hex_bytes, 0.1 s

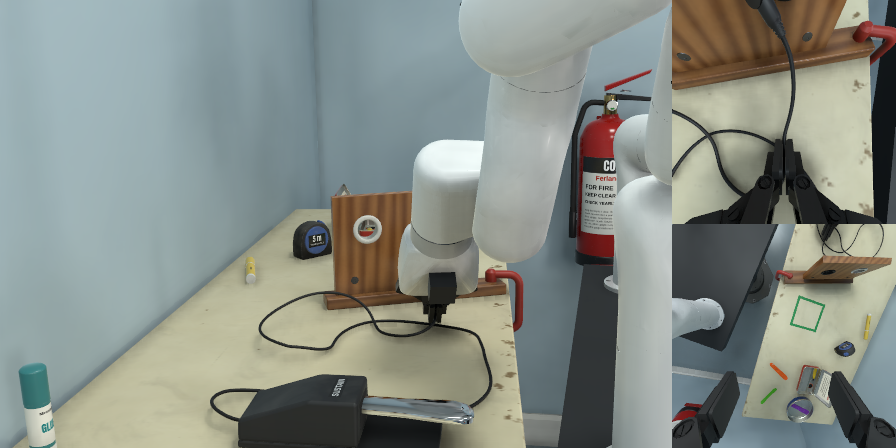R 293 -2 1331, -15 97 -20, -98 -17 -11, 89. L 123 335 973, 2 80 60, 100 0 -3, 3. Camera 373, -1 22 98, 100 4 0

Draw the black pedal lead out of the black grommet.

8008008008008008000007D68057ED800800800FEA
